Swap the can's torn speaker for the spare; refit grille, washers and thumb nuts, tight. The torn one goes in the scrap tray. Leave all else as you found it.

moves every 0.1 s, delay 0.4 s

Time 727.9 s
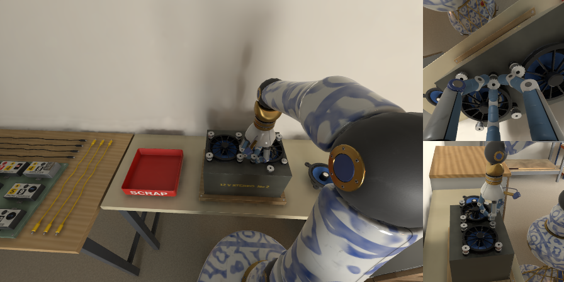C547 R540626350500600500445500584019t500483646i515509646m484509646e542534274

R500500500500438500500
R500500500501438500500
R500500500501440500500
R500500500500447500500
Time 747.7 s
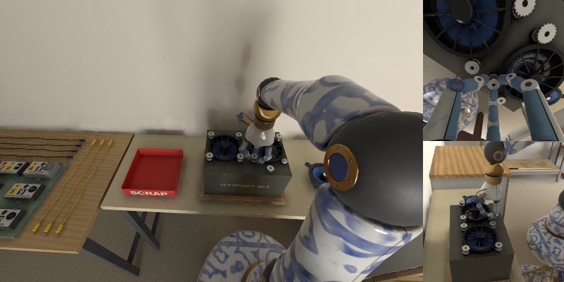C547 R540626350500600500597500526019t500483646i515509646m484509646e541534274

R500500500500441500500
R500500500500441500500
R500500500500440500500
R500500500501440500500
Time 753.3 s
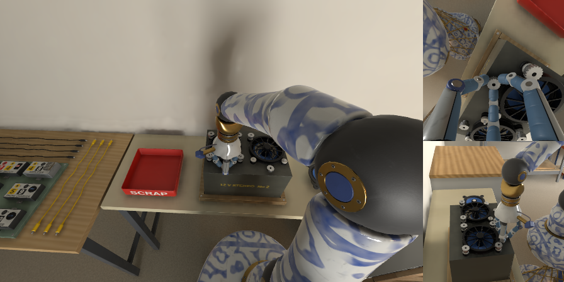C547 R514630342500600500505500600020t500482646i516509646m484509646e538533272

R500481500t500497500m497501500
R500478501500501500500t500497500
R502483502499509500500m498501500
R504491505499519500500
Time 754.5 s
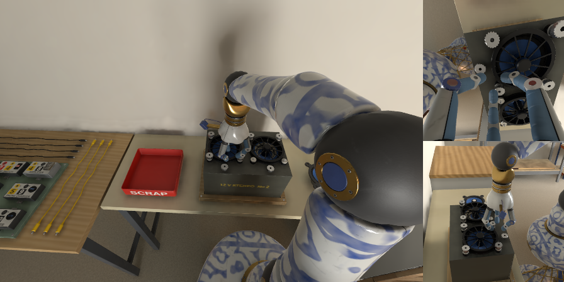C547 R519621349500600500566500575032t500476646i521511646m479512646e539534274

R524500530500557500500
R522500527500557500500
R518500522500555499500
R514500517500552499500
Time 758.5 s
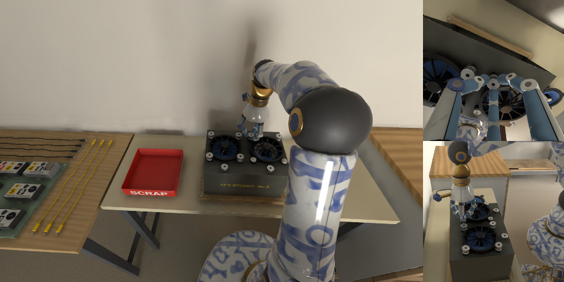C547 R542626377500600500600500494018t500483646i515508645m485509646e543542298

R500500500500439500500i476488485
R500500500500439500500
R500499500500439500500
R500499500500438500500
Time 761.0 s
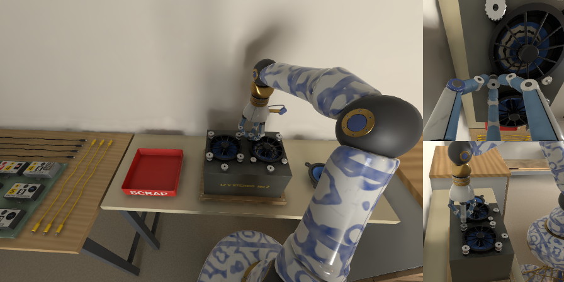C547 R542626377500600500448500415020t500482646i515510646m484509647e563547300

R500500500500536500500
R501500500500552500500t500499500e492496498
R500499499500560500500t500499500i501500500
R500500499500561500500t500498500i501500500
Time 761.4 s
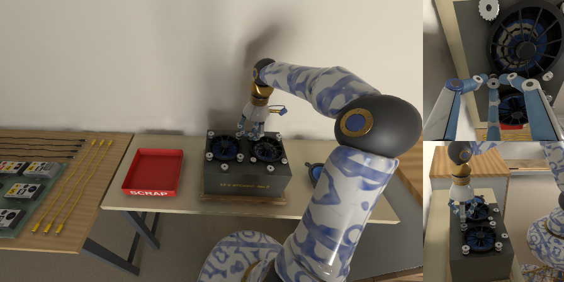C547 R541625377500600500439500421024t500480646i517511646m482510646e562547300

R499500500500561500500i501500500
R500499500500561500500i501500500
R500499500500561500500
R500499500500561500500
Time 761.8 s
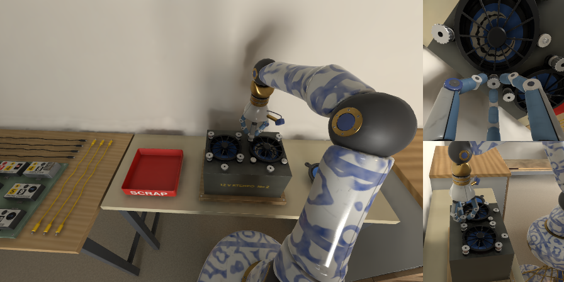C547 R542626377500600500401500484027t500479646i518511646m481511646e559545299

R500500500500562501500
R501500500500562501500
R501500500500562500500
R500499500500561500500
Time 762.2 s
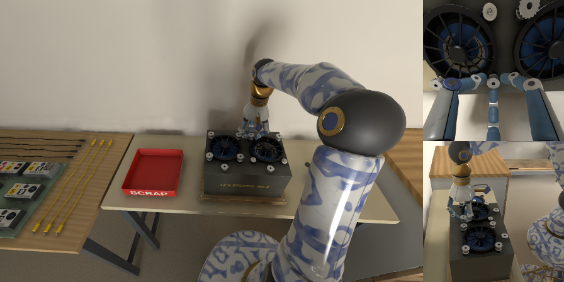C547 R542625377500600500419500558029t500477646i519511646m481511646e554544299

R500499500500561500500
R500500500500562501500
R500500500500561501500
R500500500500561500500
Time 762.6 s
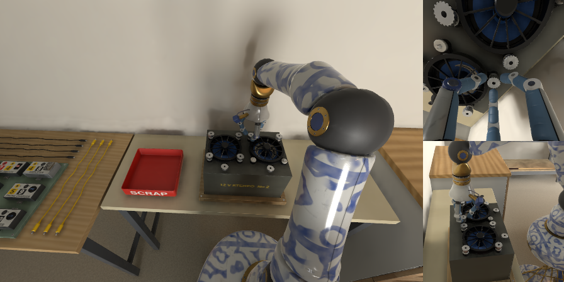C547 R542625377500600500506500600029t500477646i519511646m481511646e549543298

R500499500499561500500e496500500
R500500500500561500500
R501500500500562500500
R500500499500562500500
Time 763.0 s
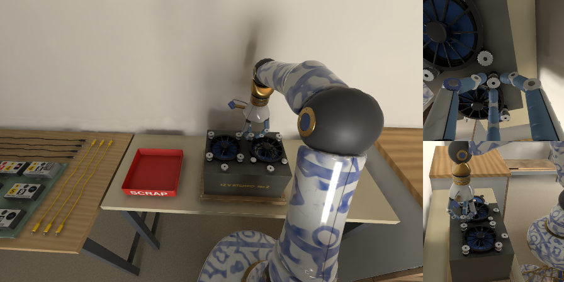C547 R542625377500600500582500557029t500477646i519511646m481511646e546542298

R500499500500561500500
R500499500500560500500
R500500500500553500500
R500500500500543500500
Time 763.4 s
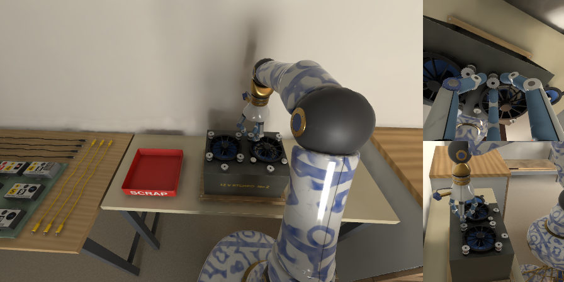C547 R542625377500600500596500471029t500477646i519511646m481511646e543542298

R500500500500525500500
R500500500500509500500
hold
hold
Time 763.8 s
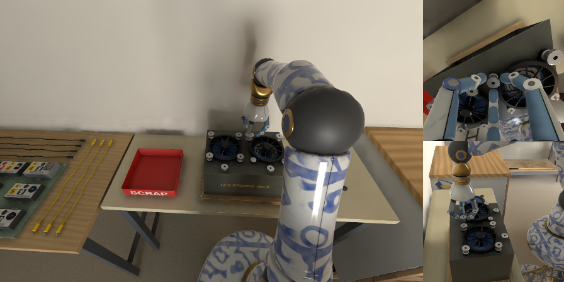C547 R542625377500600500545500411029t500477646i519511646m481511646e540542298

Rt500504500i497498500m503498500
R500501500
R500502500500499500500i497498500m503498500
Rt500504500i496498500m504498500
R500501500500498500500t500499500m499500500
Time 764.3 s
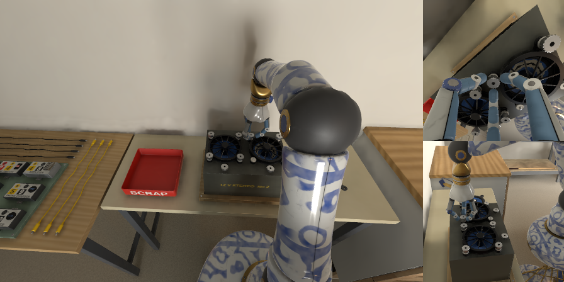C547 R542625377500600500531500405029t500477646i519511646m481511646e539542298

R500500500500497500500t500501499i498499499m502499499
R500500500500491500500t500505497i493496496m508496496
R500500500500481500500t500508497i492495495m510495495
R500500500500463500500m509495496
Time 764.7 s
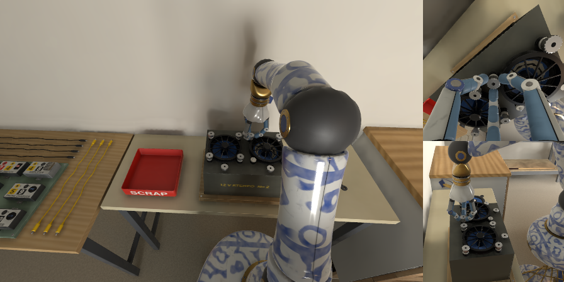C547 R542626377500600500532500405023t500481646i517510646m483510646e539542298

R500500500500448500500t500506498
R500500500500441500500i492494496m509496496
R500500500500439500500t500507497i491493495m511495495
R500500500500438500500t500509496i490492494m512494494
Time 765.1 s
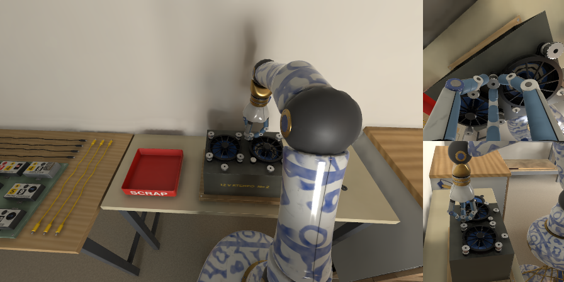C547 R542626377500600500546500411020t500482646i515509646m484509646e539542298

R500500500500438500500i489492494m513494494
R500500499501438500500e511500499
R500500499500439500500
R500500500500439500500m512494494
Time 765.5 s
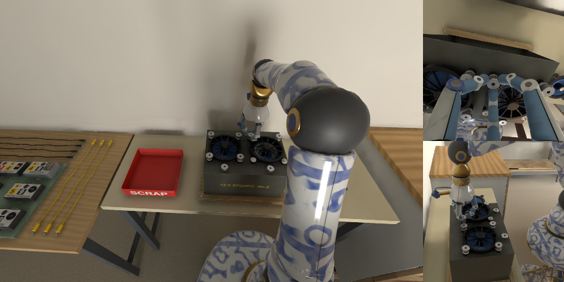C547 R542626377500600500596500472019t500482646i515509646m484509646e542542299

R500500500500438500500
R500500500500438500500
R500501500500439500500
R500500500500439500500
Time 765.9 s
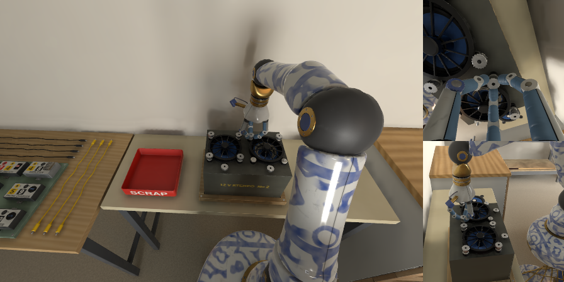C547 R542626377500600500581500558019t500482646i515509646m485509646e546543298

R500500500500438500500
R500501500500438500500
R500501499500438500500e513503501
R500501500500439500500
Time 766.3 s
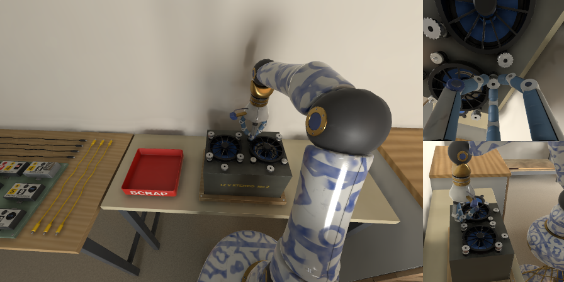C547 R542626377500600500506500600019t500482646i515509646m485509646e549543299

R500501500500439500500
R500501500500439500500
R500501500500438500500
R500501500500438500500
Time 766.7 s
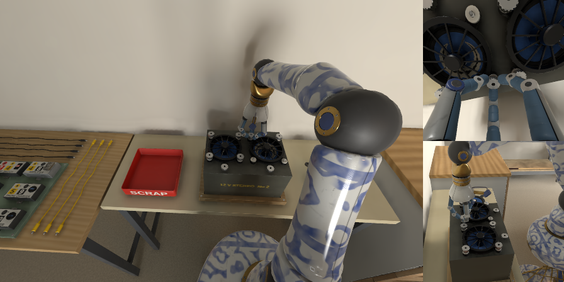C547 R542626377500600500433500574019t500482646i515509646m485509646e554544299

R500501500501440500500
R500501500500447500500
R500501500500457500500
R500501500500475500500
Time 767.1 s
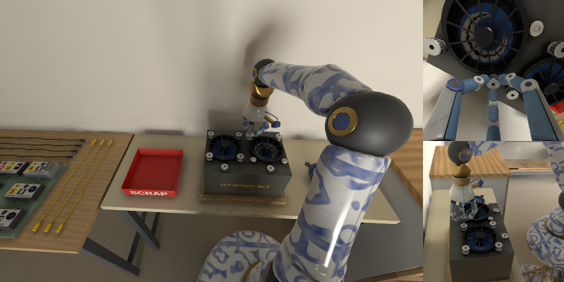C547 R542626377500600500401500483019t500482646i515509646m485509646e558545300

hold
hold
R500501500500500500500
hold
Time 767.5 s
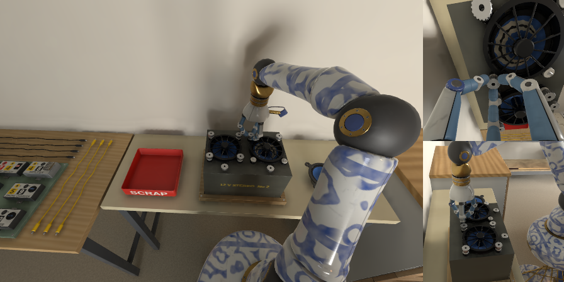C547 R541626377500600500441500419019t500482646i515509646m485509646e563547300

Rt500507497i492494496m509495496
R500500500500501500500t500502499i497498499m503498499
R500500500500503500500t500499500i501500500m499500500
R500499500500510500500t500499500i501501500m499501500
R500499500500521500500t500498500i502501500m499501500
R500499500500538500500m499501500e495497499
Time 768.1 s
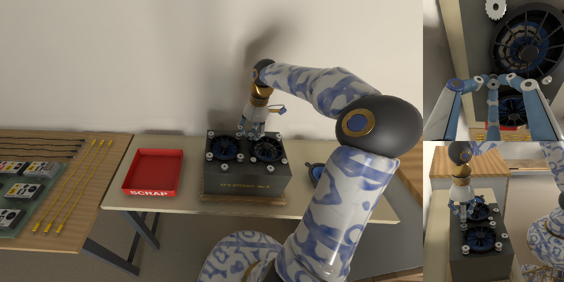C547 R542626377500600500448500415019t500482646i515509646m485509646e563547301

R500499500500553500500
R501500500500560500500
R500500500500561500500
R500499500500561500500t500499500i501501500m499500500
